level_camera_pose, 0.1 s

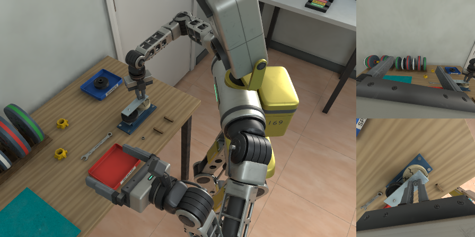R -170 962 916, 1 100 0, 90 -1 43, 12. L -150 569 333, -87 7 50, 50 24 83, 110. Base. Camera 1069, 0 77 63, 100 0 0
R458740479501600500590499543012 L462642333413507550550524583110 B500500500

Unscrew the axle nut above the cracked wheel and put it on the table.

R457740479501600500562499578000
